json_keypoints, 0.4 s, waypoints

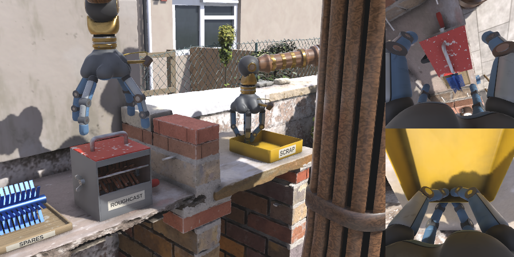R 561 -106 35, 0 0 -100, 56 83 0, 12, tips 0 -16 179, 16 0 180, 0 16 180, -16 0 180. L 319 528 242, 0 0 -100, -80 -60 0, 191, tips 0 106 179, 105 0 179, 0 -105 179, -105 0 179. Base. Camera -693 857 488, 84 -48 -25, -50 -87 -1
{"right": {"points": [561.2, -106.7, 154.6, 552.1, -119.5, 34.6, 569.9, -92.9, 34.7], "thumb": [0.0, -15.6, 179.1], "index": [15.7, 0.0, 179.6], "middle": [-0.1, 16.0, 179.8], "ring": [-16.0, 0.2, 179.8]}, "left": {"points": [319.4, 528.9, 362.0, 234.7, 465.2, 242.1, 404.1, 591.7, 241.8], "thumb": [0.0, 105.5, 178.9], "index": [105.1, 0.0, 178.9], "middle": [0.0, -105.5, 178.7], "ring": [-105.2, 0.0, 178.9]}, "base": [0.0, 0.0, 0.000]}

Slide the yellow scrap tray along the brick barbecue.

{"right": {"points": [521.2, -115.9, 155.3, 515.4, -123.7, 35.3, 526.5, -107.0, 35.3], "thumb": [0.0, -6.4, 175.0], "index": [2.2, -0.1, 172.6], "middle": [0.5, 1.8, 172.9], "ring": [-1.7, -0.5, 172.8]}, "left": {"points": [318.0, 526.7, 356.1, 224.4, 478.0, 235.7, 412.3, 575.9, 236.4], "index": [105.5, 0.0, 178.8], "middle": [0.0, -105.5, 178.6], "ring": [-105.5, 0.0, 178.8]}, "base": [-0.2, 0.0, 0.000]}
